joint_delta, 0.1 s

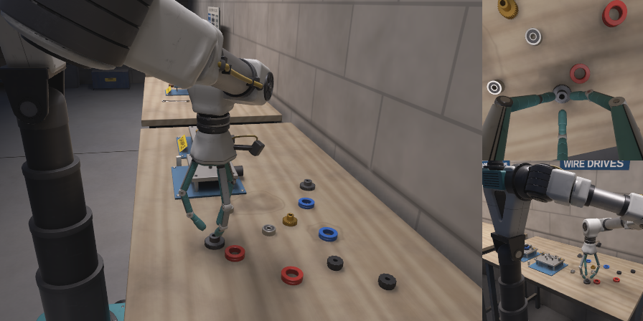R joints 68 59 -98 115 -113 71 12, 360 -213 867, 0 0 -100, -66 -75 0, 29, tips 0 -21 199, 18 10 200, -18 10 200. Torso joints 487. Base. Camera 308 -872 1281, 15 91 -38, 99 -15 2

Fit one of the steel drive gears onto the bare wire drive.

R478486493475481478500501t500499501i500500500m500500500 B500500500
